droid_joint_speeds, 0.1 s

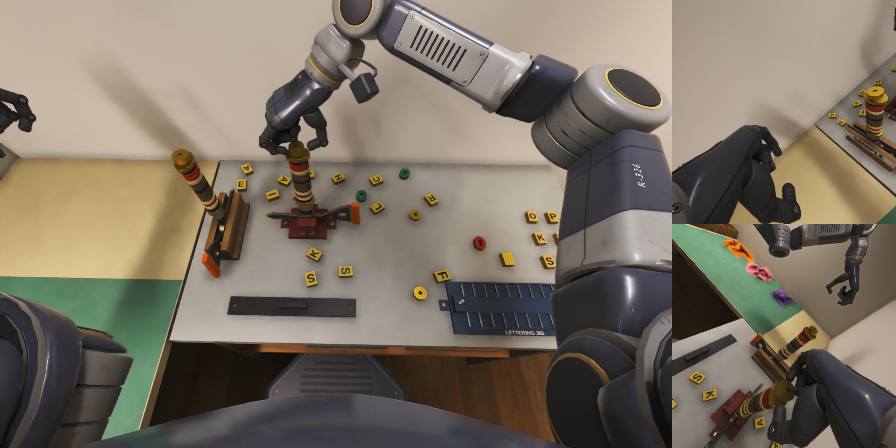R joints 12 90 -80 70 114 -74 -48, 469 77 1018, -1 0 -100, -25 97 0, 21, tips 17 22 107, 17 72 107, 6 44 74, -10 40 66, -21 39 59. L joints 85 75 -46 83 84 -97 -18, 419 499 1078, -1 -9 -100, -98 17 0, 26, tips 16 -19 107, 16 -75 108, 6 -44 74, -10 -40 66, -21 -39 59. Torso joints 558. Base. Head 1 60. Camera 100 3 1403, 50 1 -87, 2 -100 0

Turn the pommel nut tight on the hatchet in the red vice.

[-0.78, 0.00, 0.18, -1.23, 0.16, -1.30, -1.86, 0.78, 0.000, 0.000, 0.000, 0.000, 0.000, 0.000, 0.000, 0.000, 0.000, 0.000, 0.000, 0.000, 0.000, 0.000, 0.000, 0.01, -0.01, 0.00, 0.01, 0.00, 0.00, 0.00, 0.74, 0.000, 0.000, 0.000, 0.000, 0.000, 0.000, 0.000, 0.000, 0.000, 0.000, 0.000, 0.000, 0.000, 0.000, 0.000, 0.003, 0.000, 0.000, 0.00, 0.00, 0.00]
